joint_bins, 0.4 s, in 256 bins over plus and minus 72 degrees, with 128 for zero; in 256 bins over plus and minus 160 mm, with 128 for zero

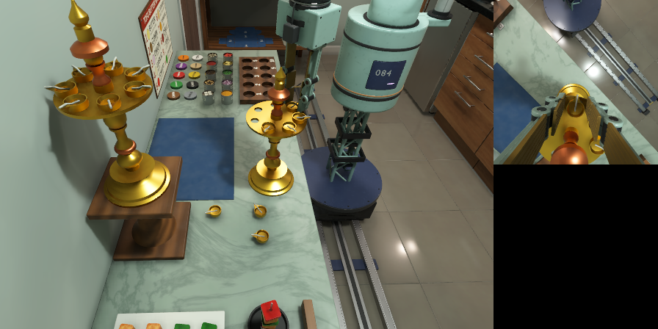R joints 42 32 125 0 23 9, 482 -409 273, 0 0 -100, 78 63 0, 43. Torso joints 274. Camera 1197 -564 726, -71 2 -70, 3 100 1

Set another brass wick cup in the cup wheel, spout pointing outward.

135 122 123 128 141 106 81 128
